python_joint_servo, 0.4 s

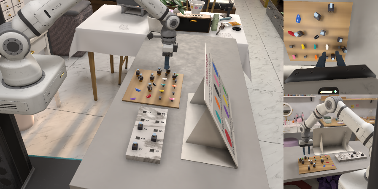R joints -27 52 78 0 49 28, 638 290 92, 0 0 -100, 1 100 0, 31. Torso joints 543. Base. Camera 606 -848 699, -6 82 -57, 100 9 1
arm.servo_j([-0.465, 0.914, 1.363, -0.003, 0.861, 0.481])
arm.gripper.move(0.031)
torso.move(0.543)
base.move(0.000, 0.000, 0.000)

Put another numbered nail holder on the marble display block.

arm.servo_j([-0.531, 1.026, 1.176, 0.006, 0.934, 0.069])
